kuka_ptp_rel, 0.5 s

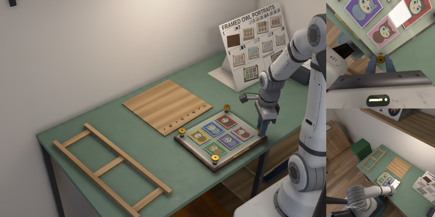R joints 24 8 139 0 32 -83, 357 -131 51, 0 0 -100, 85 -52 0, 24. Torso joints 508. Base. Camera -319 810 1032, 63 -46 -63, -58 -81 0

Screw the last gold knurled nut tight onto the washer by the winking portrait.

PTP_REL {A1 -0.05, A2 0.10, A3 -0.07, A4 -0.24, A5 -0.07, A6 64.47}
GRIP(12.6)
